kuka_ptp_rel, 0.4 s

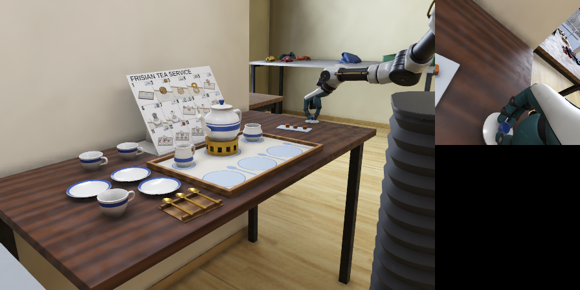R joints 19 52 58 49 -48 0, 444 -683 31, 0 0 -100, 90 -43 0, 10, tips 15 30 124, 24 55 125, 6 56 125, -10 40 64, -21 39 58. Torso joints 330. Base. Camera 221 934 396, 37 -88 -30, -92 -38 -2

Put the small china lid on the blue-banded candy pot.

PTP_REL {A1 -1.28, A2 1.63, A3 2.90, A4 0.48, A5 -1.34, A6 2.18}
GRIP(0.0)
SET_thumb({thumb_x 0.5, thumb_y 1.9, thumb_z -1.1})
SET_index({index_x -0.3, index_y -1.7, index_z -0.5})
SET_ring({ring_x 0.1, ring_y -0.1, ring_z -4.5})
SET_little({little_x 0.3, little_y 0.7, little_z -2.4})
